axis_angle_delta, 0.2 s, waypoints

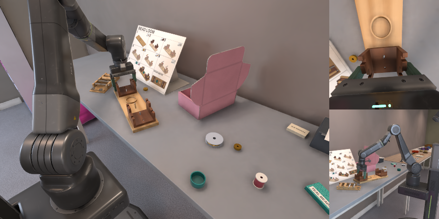R 479 319 53, 1 0 -100, -94 33 -1, 97. Base. Camera 54 -440 514, 55 59 -59, 72 -70 -3

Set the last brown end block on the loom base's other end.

position: -0.1 0.0 -1.0; rotation: 0.24 0.95 -0.21 0.2; gripper: 8.5
